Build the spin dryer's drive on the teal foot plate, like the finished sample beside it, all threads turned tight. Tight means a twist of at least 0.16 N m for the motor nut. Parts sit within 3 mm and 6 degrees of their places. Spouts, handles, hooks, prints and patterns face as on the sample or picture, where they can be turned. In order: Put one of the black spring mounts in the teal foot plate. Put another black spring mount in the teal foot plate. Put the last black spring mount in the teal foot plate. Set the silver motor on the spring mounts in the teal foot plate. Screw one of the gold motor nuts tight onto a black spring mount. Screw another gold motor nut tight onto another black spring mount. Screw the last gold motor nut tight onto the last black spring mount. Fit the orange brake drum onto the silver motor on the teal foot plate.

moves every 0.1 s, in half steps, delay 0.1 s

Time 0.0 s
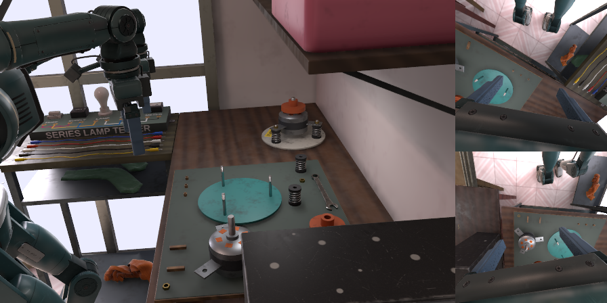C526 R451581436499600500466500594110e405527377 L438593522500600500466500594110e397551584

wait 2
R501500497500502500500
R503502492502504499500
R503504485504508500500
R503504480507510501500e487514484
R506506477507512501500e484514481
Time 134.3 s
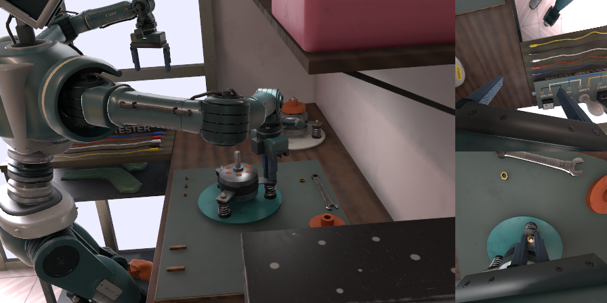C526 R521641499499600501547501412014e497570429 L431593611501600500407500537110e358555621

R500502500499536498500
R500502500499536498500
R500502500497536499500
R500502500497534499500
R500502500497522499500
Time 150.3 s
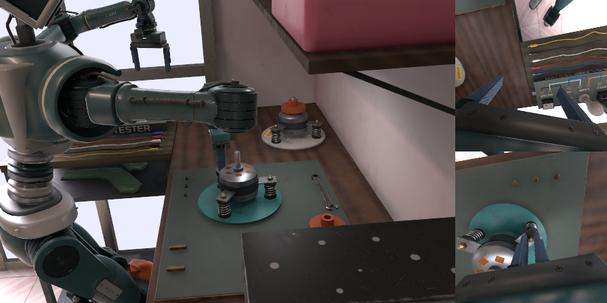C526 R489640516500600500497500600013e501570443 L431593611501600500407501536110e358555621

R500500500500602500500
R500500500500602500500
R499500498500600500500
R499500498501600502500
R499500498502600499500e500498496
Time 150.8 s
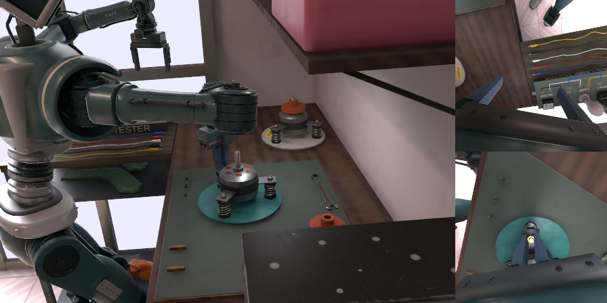C526 R489640516500600500581500559013e501571443 L431593611501600500407501537110e358555621

R499500498500602500500
R499500498501602502500
R499500498501600502500
R499500498501600502500e499500503
R499500498501602502500
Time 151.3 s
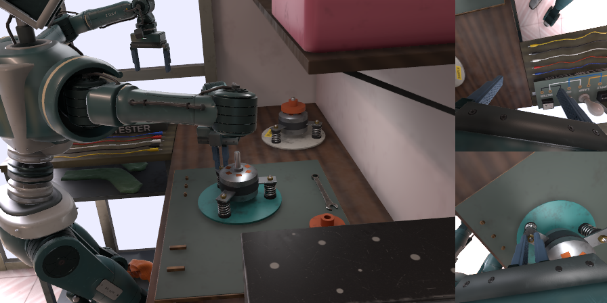C526 R489640516500600500594500467013e501572443 L431593611501600500407501536110e358555621

R499500498503602501500
R497500499503600501500
R497500499501600502500
R497500499501600502500e500498500
R497500499503600501500
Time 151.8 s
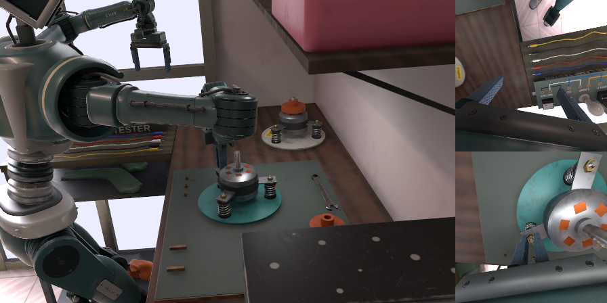C526 R489641516500600500527499404013e501574443 L431593611501600500407501537110e358555621

R497500499502600499500
R497500499500602500500
R497500499503602501500
R498500501502600499500e500500500
R498500501500594500500
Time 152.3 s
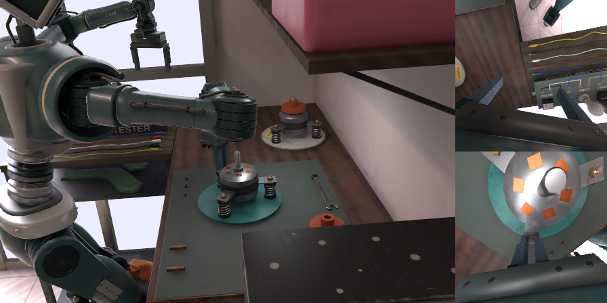C526 R489641515500600500435500424013e501575442 L431593611501600500407501536110e358555621

R498500501500558500500
hold
R498500501502502499500
hold
R498500501500500500500
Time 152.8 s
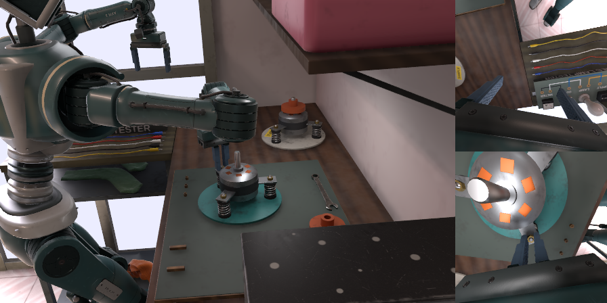C526 R489641515500600500409500459013e501575442 L431593611501600500407501536110e358555621

hold
R498500501500496500510
R498498501500486500509
R500498500500468500500
R503500501500438500500
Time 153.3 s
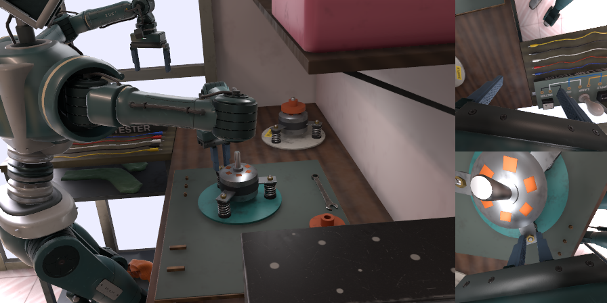C526 R489640515500600500412500453022e501575442 L431593611501600500407501536110e358555621

R503500501500412500500
R500500500500400500500e501490502
R500500500500396500500
R498500501500396500500
R499500498499396498500
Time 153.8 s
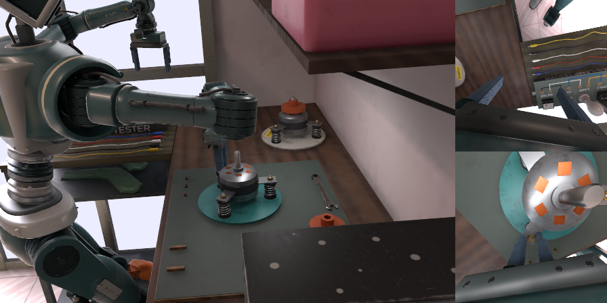C526 R489640516500600500480500402022e501573443 L431593611501600500407501536110e358555621

R499500498499396498500
R500500500500398500500
R501500502500398500500e501492502
R502500499500396500500
R500500500500396500500
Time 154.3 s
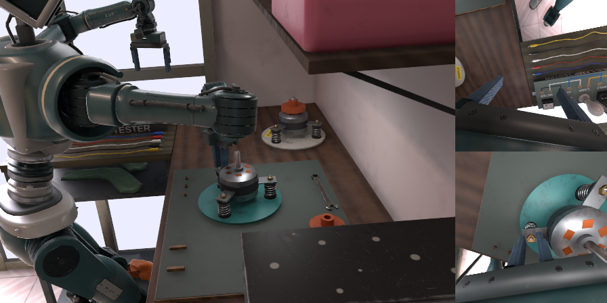C526 R489640516500600500571500429022e501573443 L431593611501600500407501536110e358555621

R500500500500398500500
R500500500500396500500
R500500500500396500500e501488502
R500500500499398498500
R500500500499398498500
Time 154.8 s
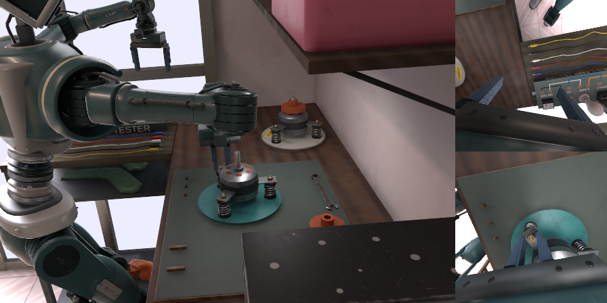C526 R489640515500600500598500520022e501571443 L431593611501600500407501536110e358555621

R500500500498396501500
R500500500498396501500
R500500500500396500500
R500500500500402500500
R500500500500430500500
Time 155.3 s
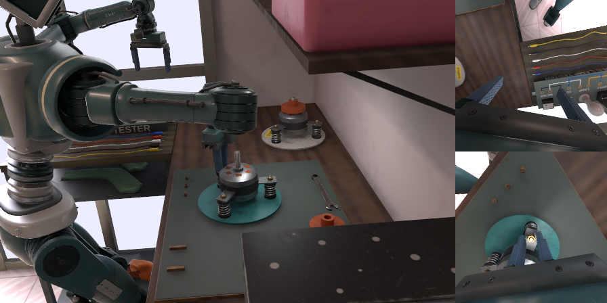C526 R489641515500600500537500593022e501571443 L431593611501600500407501536110e358555621

R500500500500464500486
R500500500500506500500e501492502
R500500500500544500500
R500500500500576500500
R500500500500596500500
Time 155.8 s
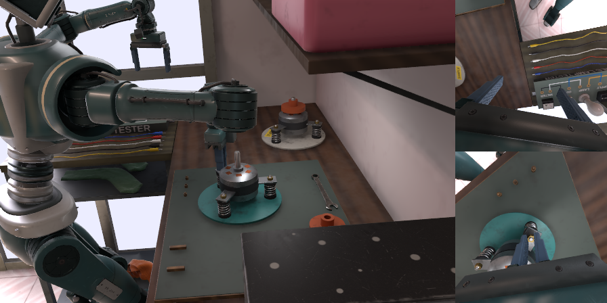C526 R489641516500600500536500593013e501570443 L431593611501600500407501536110e358555621

R500500500500602500500
R500500500500604500500e501498497
R500500500500604500500
R500500500500602500500
R500500500502602499500
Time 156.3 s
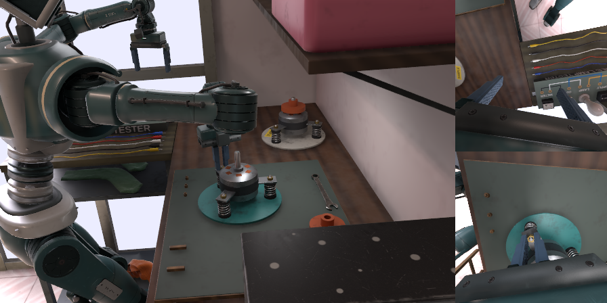C526 R489641516500600500598500522013e501571443 L431593611501600500407501536110e358555621

R500500500502604499500
R500500500501604502500e500500496
R500500500501604502500
R500500500502604499500
R500500500502604499500
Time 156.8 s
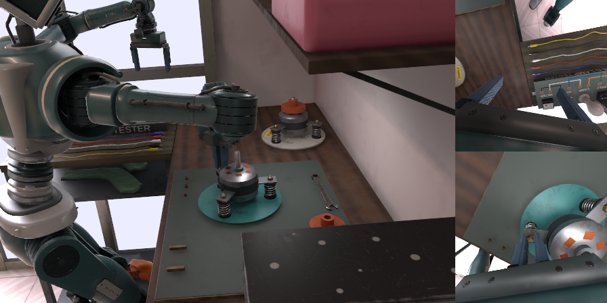C526 R489641516500600500572500430013e501572443 L431593611501600500407501536110e358555621

R500500500503604501500e499500498
R500500500503602501500
R500500500503602501500
R500500500502604499500
R500500500502604499500e500500496
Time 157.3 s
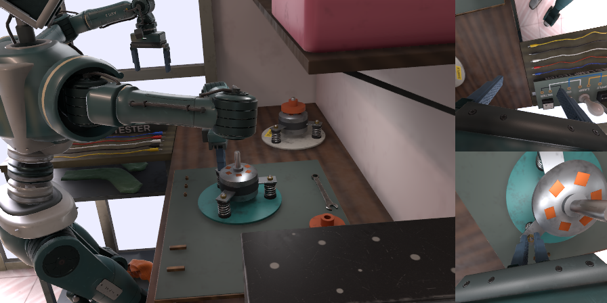C526 R489641516500600500481500402013e501574443 L431593611501600500407501536110e358555621

R500500500502604499500
R500500500502604499500
R500500500502596499500
R500500500500558500500
R500500500500520500500
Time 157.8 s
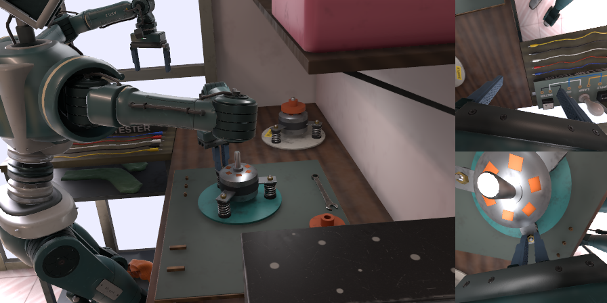C526 R489641515500600500410500456013e501575442 L431593611501600500407501536110e358555621

hold
hold
R500500500500486500510
R500500500500468500509
R500500500500438500500e501492502
